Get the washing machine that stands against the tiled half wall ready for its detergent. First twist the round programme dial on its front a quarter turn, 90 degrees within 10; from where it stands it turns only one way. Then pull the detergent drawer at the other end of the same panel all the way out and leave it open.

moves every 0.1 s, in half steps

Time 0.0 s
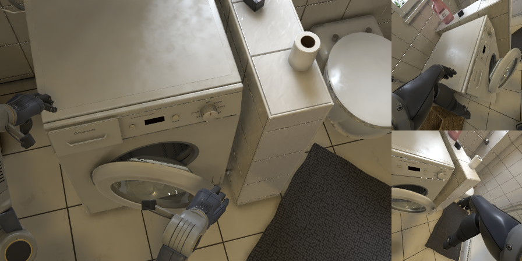C566 R512820337500600500551500586096t515488623i521606624m504606625r487607622l472604602e480824265 L408813392500600500449500414096t515512623i521394624m504394625r487393622l472396602e404810314

R498498499 L498500499
R498502499 L498504499
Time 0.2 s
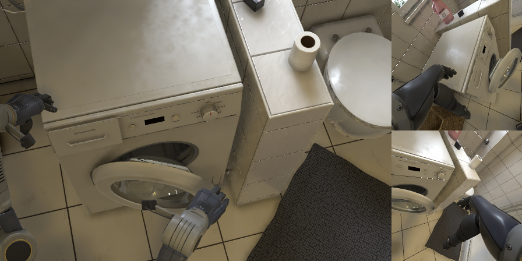C566 R512820337500600500551500586096t515488623i521606624m504606625r487607622l472604602e480824265 L408813392500600500449500414096t515512623i521394624m504394625r487393622l472396602e404810314

R496516499e500516500 L496516499e500516500
R496532499e500534500 L496532499e502534501
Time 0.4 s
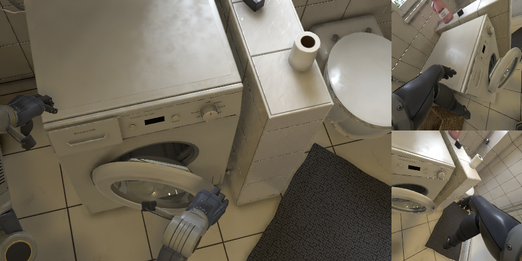C566 R512823337500600500551500586096t515488623i521606624m504606625r487607622l472604602e479825264 L408816392500600500449500414096t515512623i521394624m504394625r487393622l472396602e403811314

R498544499e497544501 L498544499e498546499
R497548501e494546500 L498550499e494548498
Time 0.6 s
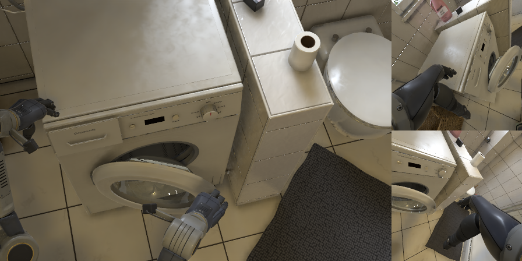C566 R512828337500600500551500586096t515488623i521606624m504606625r487607622l472604602e479830264 L409821392500600500449500414096t515512623i521394624m504394625r487393622l472396602e403816314

R497546501e496544499 L496548500e496544499
R496540499e500542500 L496540500e500540500
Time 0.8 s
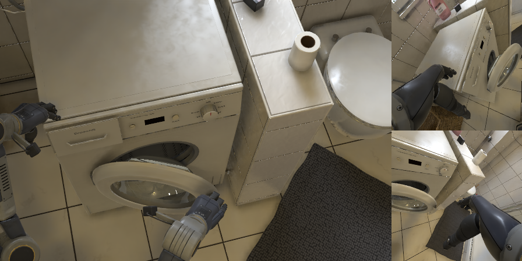C566 R512833338500600500551500586096t515488623i521606624m504606625r487607622l472604602e478835264 L408826392500600500449500414096t515512623i521394624m504394625r487393622l472396602e402822313

R496536499e502540501 L498536499e501538503
R498536499e502538501 L498536499e501538503
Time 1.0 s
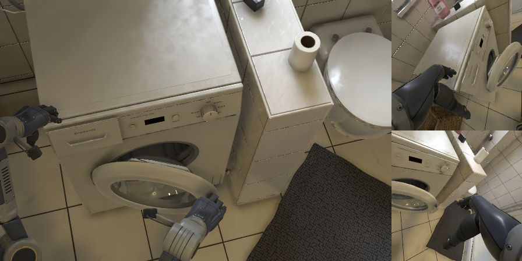C566 R512838337500600500551500586096t515488623i521606624m504606625r487607622l472604602e478839264 L408831392500600500449500414096t515512623i521394624m504394625r487393622l472396602e403826313

R498534499e504536501 L498536499e502536501
R498526499e509532504 L498528499e507532505
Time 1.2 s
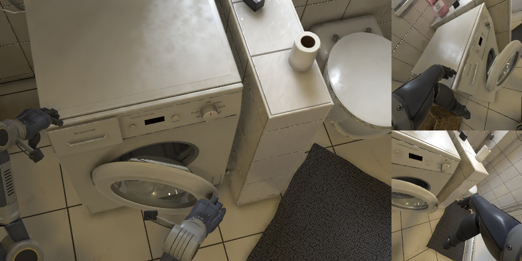C566 R512842337500600500551500586096t515488623i521606624m504606625r487607622l472604602e478844264 L408835392500600500449500414096t515512623i521394624m504394625r487393622l472396602e403830313

R496512499e509520504 Le509518505
hold
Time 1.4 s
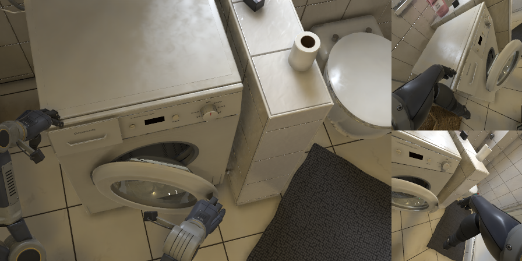C566 R512842337500600500551500586096t515488623i521606624m504606625r487607622l472604602e480846265 L409835392500600500449500414096t515512623i521394624m504394625r487393622l472396602e404832314

L496500499
R498498499
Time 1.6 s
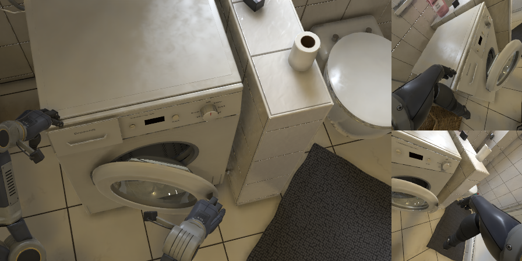C566 R512842337500600500551500586096t515488623i521606624m504606625r487607622l472604602e480846265 L408835392500600500449500414096t515512623i521394624m504394625r487393622l472396602e404832314

hold
R499500502r500498500l500499501 L498500499
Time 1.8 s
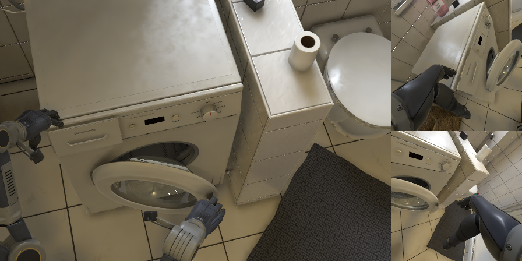C566 R512842337500600500551500586096t515488623i521606624m504606625r487607622l472604602e480846265 L408835392500600500449500414096t515512623i521394624m504394625r487393622l472396602e404832314

R503504520509504504500t500505501i500498501m500499500
R507512543518510509500t500502501m500498500r500498500
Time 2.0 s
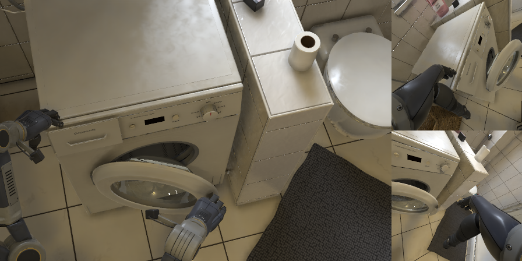C566 R513843341497600505553497585096t515491624i521605625m504606625r488605622l472603603e479846265 L408835392500600500449500414096t515512623i521394624m504394625r487393622l472396602e404832314

R512520564526516516500t500507502i500495501m500496500r500498500l500498501
R515524583533520519500t500503501r500497500l500499501
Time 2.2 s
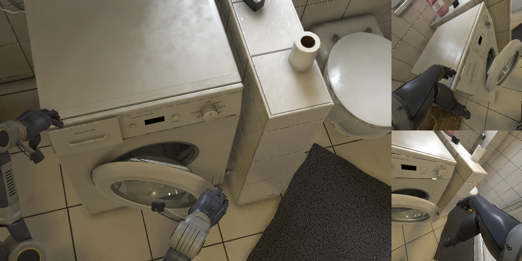C566 R514846349491598515559493581094t515493625i521601625m504603625r488603622l472602604e477848267 L408835392500600500449500414096t515512623i521394624m504394625r487393622l472396602e404832314

R519526591537522521500t500502500m501500500r500496500l500498501
R520530593540522520500t500506501i500498501m500499500r500495500l500496502
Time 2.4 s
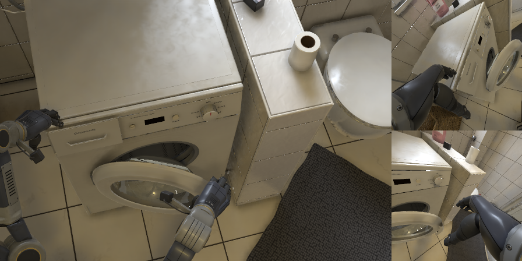C566 R516849360485594530566487574092t515495625i521600625m504603625r488601622l472600605e475849270 L408835392500600500449500414096t515512623i521394624m504394625r487393622l472396602e404832314

R519530595540522520500t500500499i500498500m500497500r500498500l500498501
R517530596539524521500t500503500i500496500m500495500r500495500l500497502e485506522
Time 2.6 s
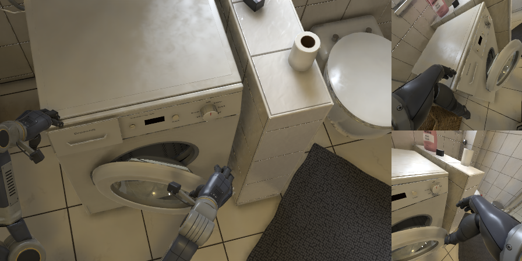C566 R518852371480588544573483566087t515497625i521598626m504601625r488599622l472597606e473850273 L408835392500600500449500414096t515512623i521394624m504394625r487393622l472396602e404832314

R517530596539524521500t500502499m500495500
R517532596542524520500t500504500i500497500m500495500r500495500l500496502
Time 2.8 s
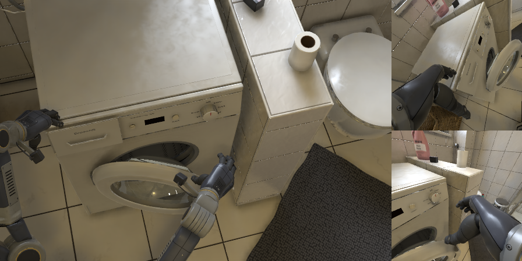C566 R521855383478578558580481557083t515499625i521596626m504598625r488595622l472595607e472850276 L408835392500600500449500414096t515512623i521394624m504394625r487393622l472396602e404832314

R517532596542524520500t500504500i500496500m500495500r500496500l500498501
R517532596539522521500t500504500m500495500r500495500l500496502
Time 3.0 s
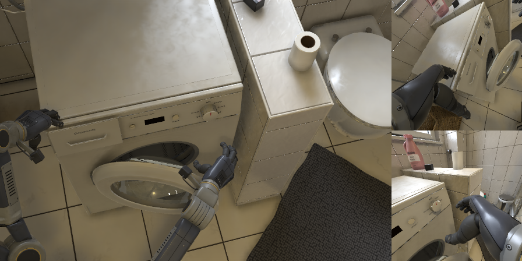C566 R523859394477567571586480547077t515501625i521593626m504594625r488593622l472593608e471850280 L408835392500600500449500414096t515512623i521394624m504394625r487393622l472396602e404832314

R515530596537522521500t500504500i500497500m500495500r500495500
R512528597536522518500t500504500i500497500m500495500r500495500l500496501
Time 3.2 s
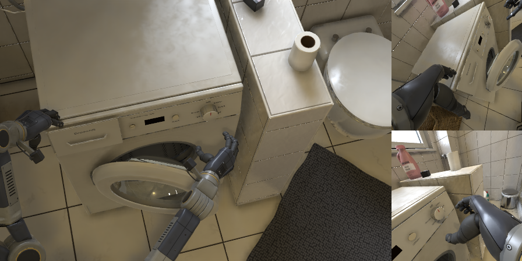C566 R524862405478555580591481538072t515504625i521592626m504591625r488589622l472591609e471849285 L408835392500600500449500414096t515512623i521394624m504394625r487393622l472396602e404832314

R503526593529518513500t500504500i500497500m500495500r500496500l500497501
R495522586520512510500t500504500i500494500m500495500r500495500l500495500
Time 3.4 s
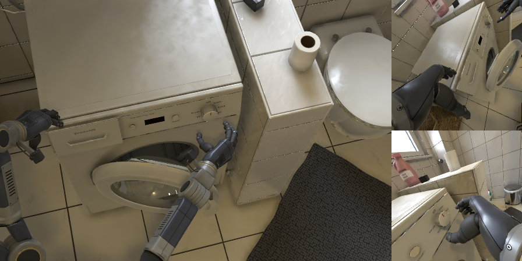C566 R524864416480546587593483531067t515506625i521589626m504588625r488586622l472589609e472845292 L408835392500600500449500414096t515512623i521394624m504394625r487393622l472396602e404832314

R489516573510508506500t500504500i500497500m500495500
R491510557t500507500i500494500m500492500r500494500l500495500
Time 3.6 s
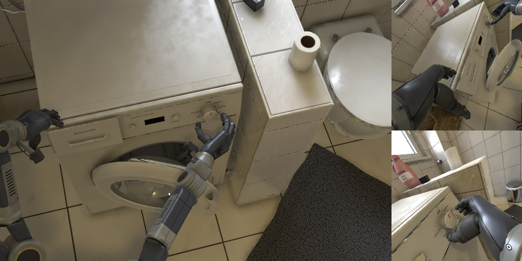C566 R523866423481543588594484528062t515509625i521586626m504585625r488584622l472585609e476840299 L408835392500600500449500414096t515512623i521394624m504394625r487393622l472396602e404832314

R489506541t500511500i500489500m500488500r500489500l500495500
R497502525501502498500t500511500m500490500r500495500l500495500
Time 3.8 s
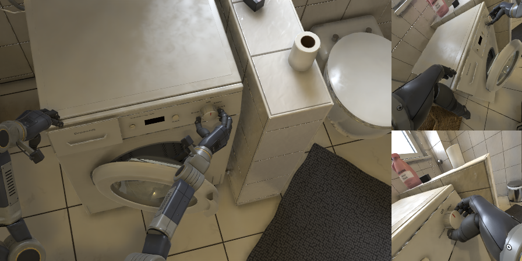C566 R523867427482543588595483528048t515516625i521579626m504578625r488577622l472581609e478835303 L408835392500600500449500414096t515512623i521394624m504394625r487393622l472396602e404832314

Rt500500499m500499500r500496500l500495500
Rt500509498i500497499m500499499
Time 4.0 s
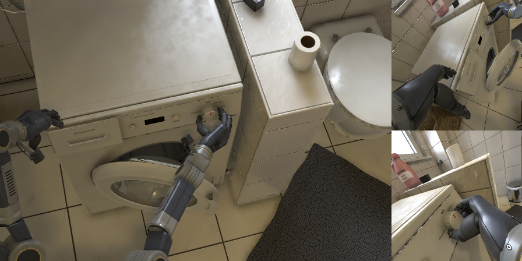C566 R523867428482543589595483527046t515516624i521578626m504577625r488576622l472578609e479833305 L408835392500600500449500414096t515512623i521394624m504394625r487393622l472396602e404832314

Rt502526494i500490498m500495498
Rt503538488i499482496m500490497
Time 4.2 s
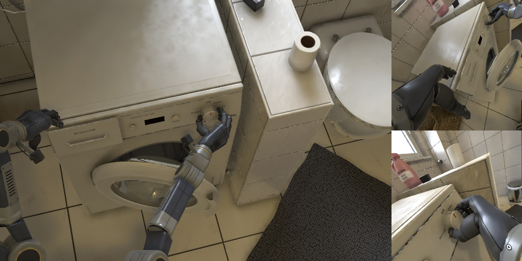C566 R523867428482543589595483528043t515519624i521578625m504576625r488575622l472577609e479833305 L408835392500600500449500414096t515512623i521394624m504394625r487393622l472396602e404832314

Rt503535489
Rt504536488i499478495m500486497r500495500l500495500
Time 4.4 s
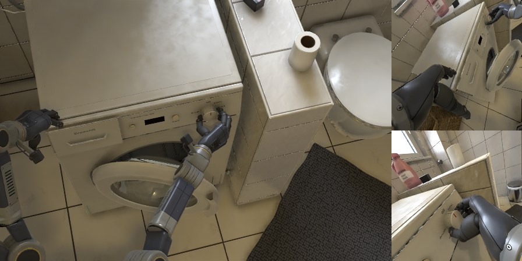C566 R523867428482543589595483528042t515520624i521578625m504576625r488575622l472577609e479833305 L408835392500600500449500414096t515512623i521394624m504394625r487393622l472396602e404832314

Rt503533490i500479496
Rt503530491i500481496m501488497
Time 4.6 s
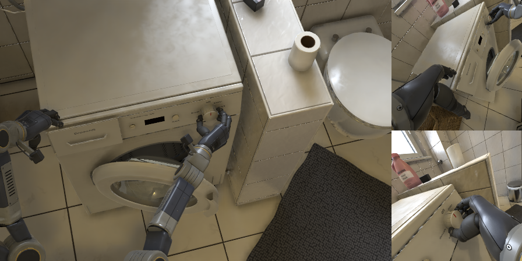C566 R523867428482543589595483528042t515520624i521577625m503576625r488571622l472573609e479833305 L408835392500600500449500414096t515512623i521394624m504394625r487393622l472396602e404832314

Rt502525494i500485498m501490498
R498496499500502511500t502521495i499488498m501491498
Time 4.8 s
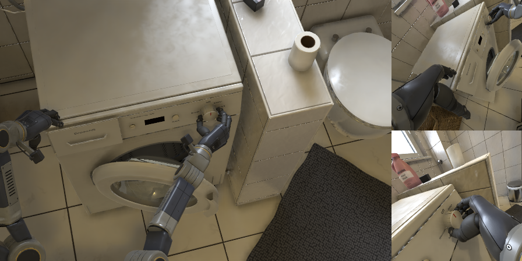C566 R523867428482543589595484527042t515519624i522577625m504576625r488570622l472573609e479833305 L408835392500600500449500414096t515512623i521394624m504394625r487393622l472396602e404832314

R498496499501504524500t501518496i499489498m500492498
R497498501502506533500t502516497i499490499m500493499
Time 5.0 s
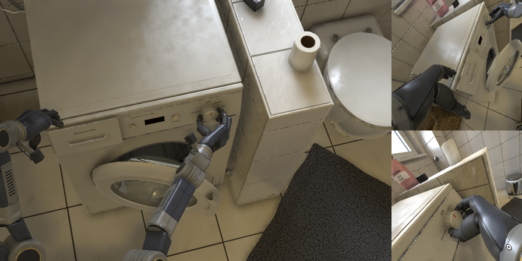C566 R523867428479540589597494526043t514519624i521577625m504576625r488570622l472573609e478833305 L408835392500600500449500414096t515512623i521394624m504394625r487393622l472396602e404832314

R498498499504508540500i499491499e471512515
R498500499502510546500
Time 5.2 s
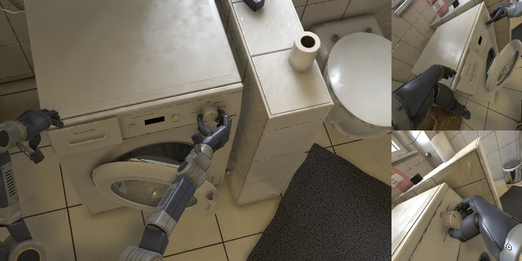C566 R523867428476535590597510522043t515518624i521577626m504575625r488570622l472573609e476835306 L408835392500600500449500414096t515512623i521394624m504394625r487393622l472396602e404832314

R498500499502512550500t503518496i500490498
R499500497502514550500t502519496
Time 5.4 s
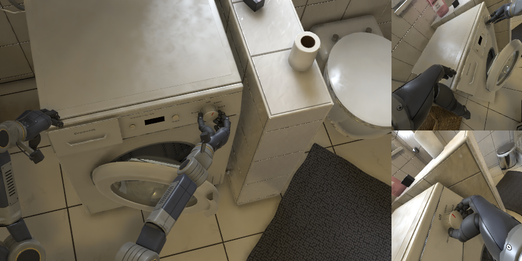C566 R523867428474529592594528518043t516518624i521577625m504575625r488570622l472573609e473835308 L408835392500600500449500414096t515512623i521394624m504394625r487393622l472396602e404832314

R498500499502516550500t502520496
R498500499502518550500i499489498m500493498
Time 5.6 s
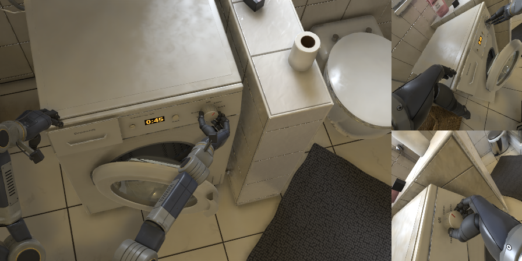C566 R523867428474524594588546513043t515518624i521577625m504575625r488570622l472573609e472835310 L408835392500600500449500414096t515512623i521394624m504394625r487393622l472396602e404832314

R496500499501520552500t502521496
R496500499501520552500
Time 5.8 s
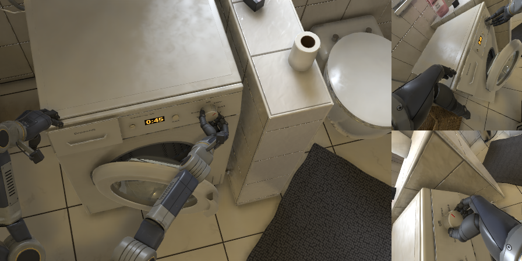C566 R523867428477519596578562507042t515518624i521577625m503575625r488570622l472573609e471834311 L408835392500600500449500414096t515512623i521394624m504394625r487393622l472396602e404832314

R496500499500522549500
R496498499498522549500
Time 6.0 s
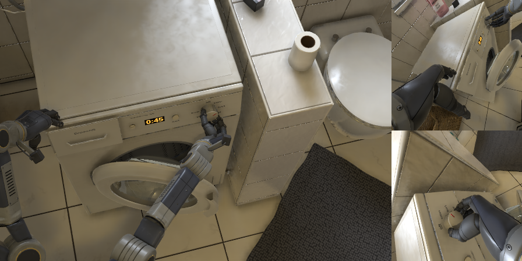C566 R523867428482515597565576501042t515518624i521577625m503575625r488570622l472573609e471833312 L408835392500600500449500414096t515512623i521394624m504394625r487393622l472396602e404832314

R496498499497522548500
R496498499495524545500
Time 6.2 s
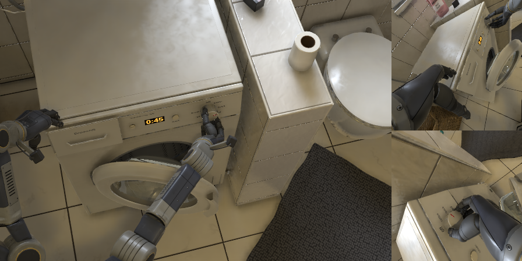C566 R523867428487514598550586494042t515518624i521577625m503575625r488570622l472573609e471832314 L408835392500600500449500414096t515512623i521394624m504394625r487393622l472396602e404832314

R496498499495524545500t501522495m501493499
R496498499495522541500
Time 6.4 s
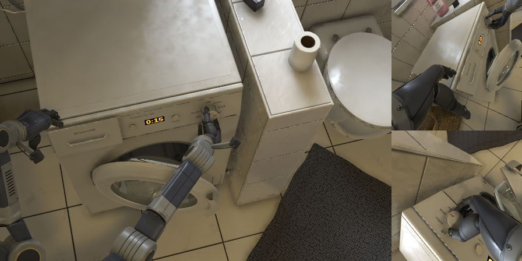C566 R523867428494514599534593489042t515518624i521577625m503575625r488570622l472573609e471830316 L408835392500600500449500414096t515512623i521394624m504394625r487393622l472396602e404832314

R496498499496518533500
R498498499497512520500
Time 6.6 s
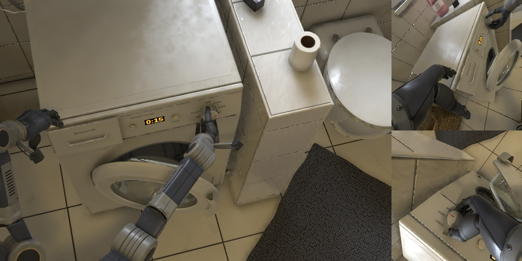C566 R523867428498515599523596486042t515518624i521577625m504575625r488570622l472573609e472828317 L408835392500600500449500414096t515512623i521394624m504394625r487393622l472396602e404832314

hold
hold
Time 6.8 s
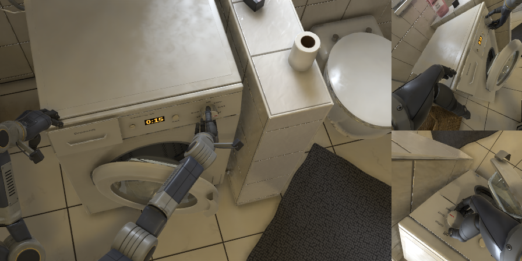C566 R523867428499516599522596485042t515518624i521577625m504575625r488570622l472573609e472826318 L408835392500600500449500414096t515512623i521394624m504394625r487393622l472396602e404832314

Rt502521496
R499500497t501510499i500495500m500496500
R500498496t500499500i500501500m500500501
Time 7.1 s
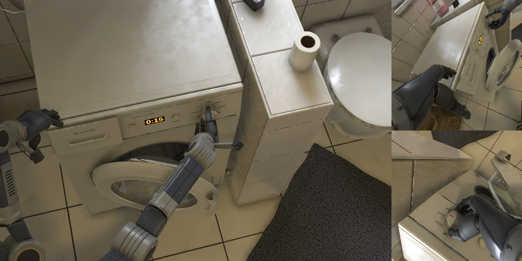C566 R523867428499516599522596485044t515517624i521577626m503575625r488570622l472573609e472827318 L408835392500600500449500414096t515512623i521394624m504394625r487393622l472396602e404832314

R500498496t500499500i500502500m500502500r500502500l500502500
R500498496t500498500i500503500m500503500r500504500l500504500
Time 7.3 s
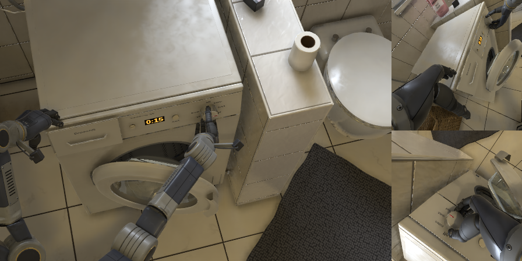C566 R523867427499516599522596485047t514516624i521578626m503577625r488571622l472574609e472827317 L408835392500600500449500414096t515512623i521394624m504394625r487393622l472396602e404832314

R499496491t500497500i500504500m500504500r500505500l500505500
R501496485t500491500i500508500m500508500r500513500l500513500
